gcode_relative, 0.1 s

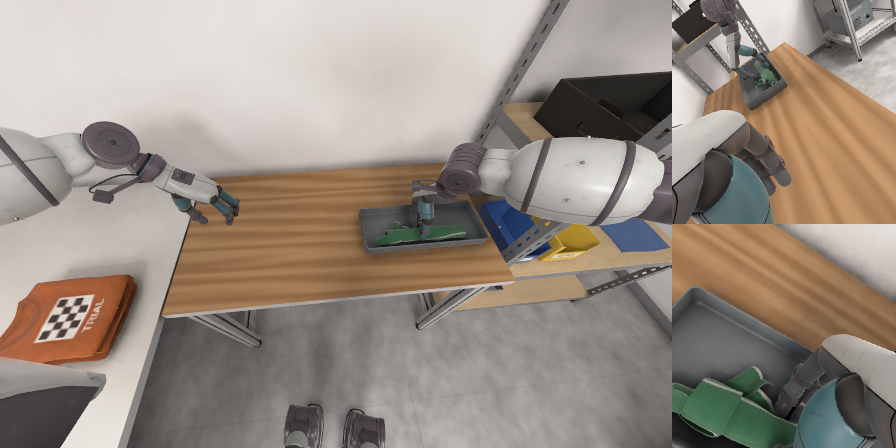R 611 -193 834, -42 -6 -90, 89 13 -43, 31, tips 21 31 153, 30 82 155, 6 82 155. L 520 382 915, 0 0 -100, -20 98 0, 48, tips 22 -24 153, 30 -92 155, 6 -92 154. Camera 187 9 1432, 57 7 -82, 13 -99 0

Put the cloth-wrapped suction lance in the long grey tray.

T1 G91 G1 X-0.2 Y0.1 Z1.3 A0.0 B0.0 C0.0 S45.6
T1 M100 (index) -0.1 -2.5 1.5
T1 M100 (middle) -0.7 -2.6 1.3
T2 G91 G1 X0.0 Y0.0 Z0.0 A0.0 B0.0 C0.0 S47.6
